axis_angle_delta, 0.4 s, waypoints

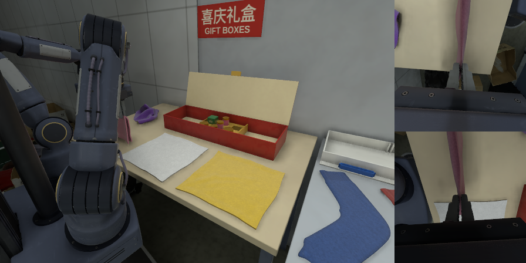R 310 183 137, 0 0 -100, 98 17 0, 4. L 270 379 138, 0 0 -100, -98 -18 0, 4. Base. Camera -6 -614 433, 62 65 -44, 72 -70 -3

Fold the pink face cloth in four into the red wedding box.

right position: 0.0 0.0 0.2; rotation: -0.71 0.68 0.19 0.1; gripper: 0.2
left position: 0.0 0.0 0.2; gripper: 0.2
base: 0.0 0.0 0.0
